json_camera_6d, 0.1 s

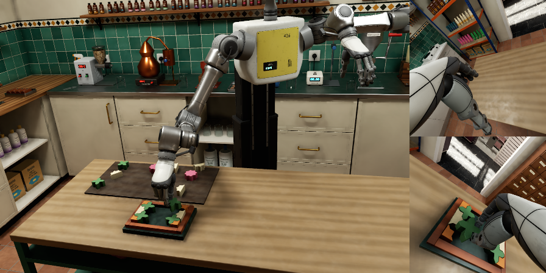R -129 232 1278, 7 91 40, -30 40 -86, 2, tips 16 37 134, 18 64 135, 7 48 68, -11 46 61. L 537 -211 1304, 7 91 40, -34 -36 87, 104, tips 9 10 133, 25 -112 135, 6 -113 135, -11 -113 131. Base. Camera 1631, -7 -91 -40
{"right": {"position": [-0.129, 0.232, 1.278], "rotation": [0.950, 0.059, -0.307, -0.304, 0.404, -0.863], "gripper": 0.002, "thumb": [0.016, 0.037, 0.134], "index": [0.018, 0.064, 0.135], "middle": [0.007, 0.048, 0.068], "ring": [-0.011, 0.046, 0.061]}, "left": {"position": [0.537, -0.211, 1.304], "rotation": [-0.937, 0.200, -0.288, -0.343, -0.358, 0.868], "gripper": 0.104, "thumb": [0.009, 0.010, 0.133], "index": [0.025, -0.112, 0.135], "middle": [0.006, -0.113, 0.135], "ring": [-0.011, -0.113, 0.131]}, "base": [0.000, 0.000, 0.000]}

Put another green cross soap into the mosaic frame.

{"right": {"position": [-0.129, 0.233, 1.279], "rotation": [0.948, 0.060, -0.311, -0.308, 0.403, -0.862], "gripper": 0.000, "thumb": [0.018, 0.054, 0.129], "index": [0.020, 0.048, 0.130], "middle": [0.007, 0.048, 0.068], "ring": [-0.011, 0.046, 0.061]}, "left": {"position": [0.537, -0.211, 1.304], "rotation": [-0.937, 0.199, -0.289, -0.343, -0.358, 0.868], "gripper": 0.104, "thumb": [0.009, 0.010, 0.133], "index": [0.025, -0.112, 0.135], "middle": [0.006, -0.113, 0.135], "ring": [-0.011, -0.113, 0.131]}, "base": [0.000, 0.000, 0.000]}
